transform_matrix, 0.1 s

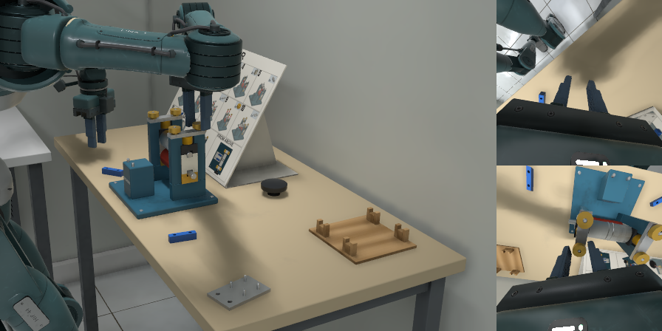R 391 -141 174, 1 -1 -100, -38 93 -1, 32. L 275 207 48, -1 0 -100, 77 64 -1, 30. Base. Camera -147 -1340 576, 45 82 -35, 88 -48 1
right matrix: -0.926 -0.378 0.005 0.391 -0.378 0.926 -0.006 -0.141 -0.003 -0.008 -1.000 0.174; gripper: 0.032
left matrix: -0.636 0.771 -0.006 0.275 0.771 0.636 -0.002 0.207 0.002 -0.006 -1.000 0.048; gripper: 0.030
base: 0.000 0.000 0.000

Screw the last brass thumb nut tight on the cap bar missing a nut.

right matrix: -0.790 -0.614 0.005 0.391 -0.614 0.790 -0.009 -0.141 0.001 -0.010 -1.000 0.174; gripper: 0.013
left matrix: -0.636 0.771 -0.005 0.276 0.771 0.636 -0.002 0.207 0.002 -0.006 -1.000 0.049
